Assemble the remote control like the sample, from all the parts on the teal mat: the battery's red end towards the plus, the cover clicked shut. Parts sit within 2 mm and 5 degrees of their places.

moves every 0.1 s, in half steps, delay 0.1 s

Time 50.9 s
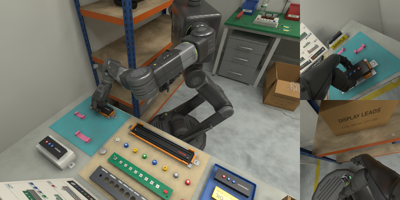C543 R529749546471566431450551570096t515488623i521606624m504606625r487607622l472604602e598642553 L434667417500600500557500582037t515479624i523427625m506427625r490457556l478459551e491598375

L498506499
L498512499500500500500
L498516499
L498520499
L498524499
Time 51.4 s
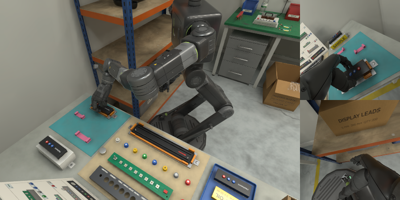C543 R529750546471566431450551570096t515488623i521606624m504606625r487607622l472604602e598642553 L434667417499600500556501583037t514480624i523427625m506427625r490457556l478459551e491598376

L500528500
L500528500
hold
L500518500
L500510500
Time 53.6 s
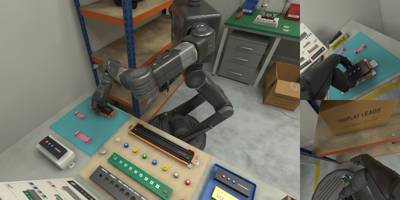C543 R528749546471566431450551570096t515488623i521606624m504606625r487607622l472604602e598642553 L434667417500600500556500583037t514480624i524428625m506428625r490457556l478459551e491598376

L498510499
L498514499
L498520499
L498526499
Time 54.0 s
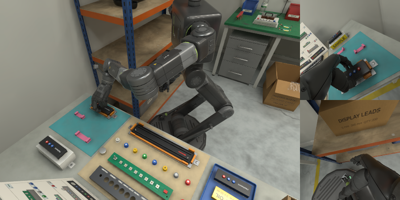C543 R529749546471566431450551570096t515488623i521606624m504606625r487607622l472604602e598642553 L434668417499600500556501583037t514480624i524428625m506428625r490457556l478459551e491598376

L498532499
hold
L501530498
L501520498
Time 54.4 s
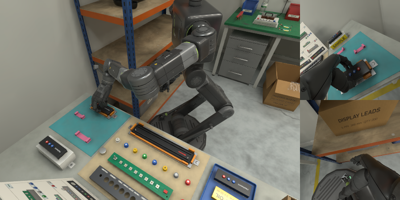C543 R529750546471566431450551570096t515488623i521606624m504606625r487607622l472604602e598642554 L434668417499600500556501583037t513480624i524428625m506428624r490457556l478459551e491599376

L501510498
L501502498
L500496500
L500490500
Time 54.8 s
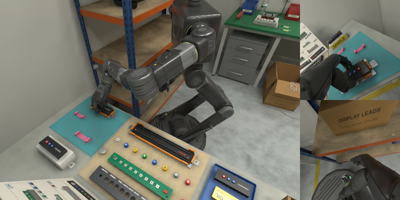C543 R528750546471566431450551570096t515488623i521606624m504606625r487607622l472604602e598642554 L434668417500600500556500583037t514480624i524428625m506428624r490457556l478459551e491598376

L500488500
hold
hold
L497498501
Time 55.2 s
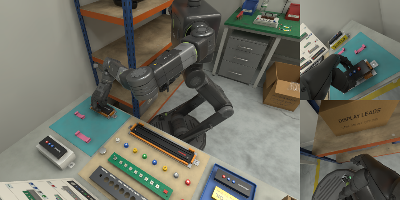C543 R528749546471566431450551570096t515488623i521606624m504606625r487607622l472604602e598642553 L434666417500600500556500583037t514480624i524428625m506428625r490457556l478459551e491598375

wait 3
L498502499
L498506499
L498508499
L498508499
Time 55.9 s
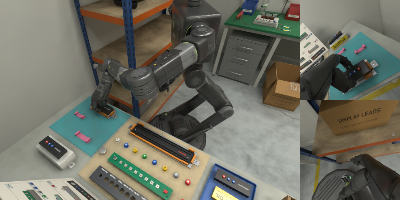C543 R529749546471566431450551570096t515488623i521606624m504606625r487607622l472604602e598642553 L434667417500600500556500583038t514480624i524428625m506428625r490457556l478459551e491598375

hold
hold
hold
L498504499
L498510499
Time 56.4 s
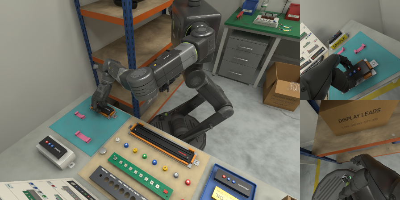C543 R528749546471566431450551570096t515488623i521606624m504606625r487607622l472604602e598642553 L434667417500600500556500583038t514480624i524428625m506428625r490457556l478459551e491598375

L498514499
L498520499e499502504
L498528499
L500536500
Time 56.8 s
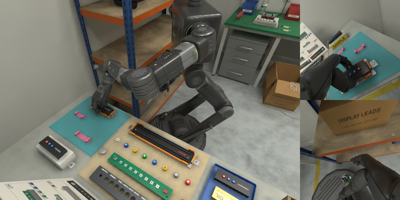C543 R529750546471566431450551570096t515488623i521606624m504606625r487607622l472604602e598642553 L434668417499600500556501583037t514480624i524428625m506428625r490457556l478459551e491599376

L500538500
L500534500
L500522500
L500510500
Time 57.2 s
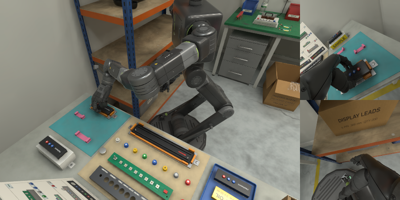C543 R529750546471566431450551570096t515488623i521606624m504606625r487607622l472604602e597642553 L433668417498600500556501583037t513481624i524429624m506429624r490457556l478459551e491599376

L500500500
L502494501
L500490500
L500488500
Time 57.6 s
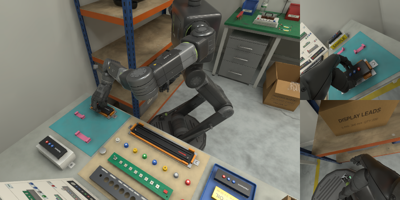C543 R528750546471566431450551570096t515488623i521606624m504606625r487607622l472604602e598642553 L434667417500600500556500583037t514481624i524428625m506428624r490457556l478459551e491598376

L500488500
hold
hold
hold
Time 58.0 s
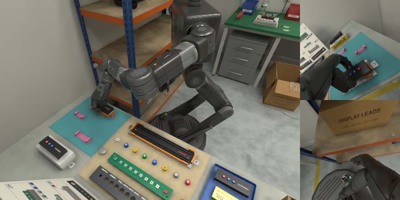C543 R528749546471566431450551570096t515488623i521606624m504606625r487607622l472604602e598641553 L434666417500600500556500583037t514481624i524428625m506428625r490457556l478459551e491597375

L497504501
L499506502
L499508502
L497506501
L497504501
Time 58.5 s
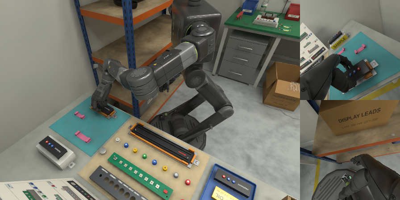C543 R528749546471566431450551570096t515488623i521606624m504606625r487607622l472604602e598641553 L434667417500600500556500583038t514481624i524428625m506428625r490457556l478459551e491598375

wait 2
Lt504461487i498519495m500519493
L500498500t501486497i499506499m500507498
Lt500501500i500499500m500499500
L497496501i500499500
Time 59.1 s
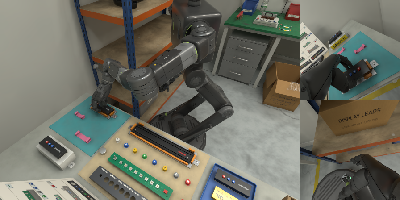C543 R528749546471566431450551570096t515488623i521606624m504606625r487607622l472604602e598641553 L434667417500600500556500583038t515481624i524428625m507428625r490457556l478459551e491598375

L497488501t499502500i500499500m500498500
L497478501t500502500i500498500m500498500
L498460499t500505499i500494500m500495500r500501501l500501501e500476494
L501444498499502504500t500509499i500488500m500490500r500503503e501466490
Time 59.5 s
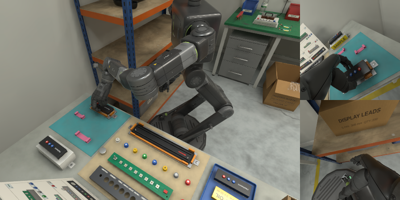C543 R528749546471566431450551570096t515488623i521606624m504606625r487607622l472604602e598641553 L434665417500600500557500582044t514484624i524426625m506425625r490457556l478459551e491597375

L508436501497510514500t500512500i500484500m500485500r500502506l500501504
L516436502496518528500t501514500i500482500m500482500l501501504
L525440500492526542500t501516501i499485501m500482500r500500503l501501506
L534442501488532551500t501516499i500486499m500483500r500500502
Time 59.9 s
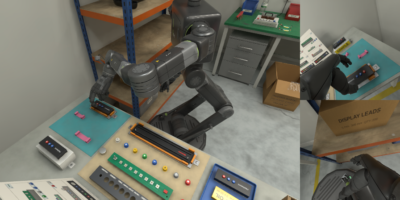C543 R528749546471566431450551570096t515488623i521606624m504606625r487607622l472604602e598642553 L435654417491600499561507579071t514496624i524409625m506410625r490460561l478460554e494592371

L539444503484536558500t500511499i500491499r500500502l500501504
L541446504481536559500r500500502l500500502e551500458
L543450504478534558500r500500502e544502467
L543450504476530555500r500500502e539506473
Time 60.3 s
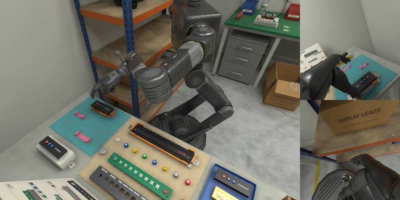C543 R529749546471566431450551570096t515488623i521606624m504606625r487607622l472604602e598642553 L441642417456589495569537562096t515512623i524395625m506394625r490460563l478461559e503591363

L540454506477526547500r500500502e533508480
L537456504480518538500
L522472504488510521500
hold
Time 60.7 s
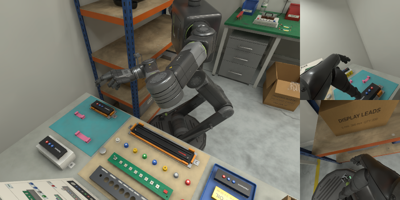C543 R529750546471566431450551570096t515488623i521606624m504606625r487607622l472604602e598642553 L448632418429570494562566543096t515512623i524394624m506394625r490460566l478461559e509591358

L497500501499502502500
hold
L498500499
hold
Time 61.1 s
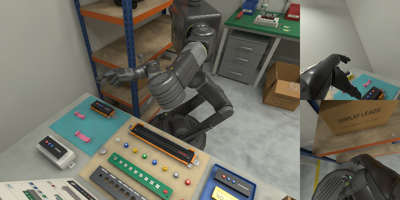C543 R528750546471566431450551570096t515488623i521606624m504606625r487607622l472604602e598642553 L449631418426567494559569541096t515512623i524394624m506394625r490460566l478461559e510592358

hold
hold
hold
hold
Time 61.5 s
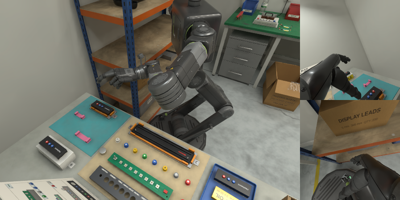C543 R529749546471566431450551570096t515488623i521606624m504606625r487607622l472604602e598642553 L449631418426567494559569541096t515512623i524394624m506394625r490460566l478461559e511592358

hold
hold
hold
hold
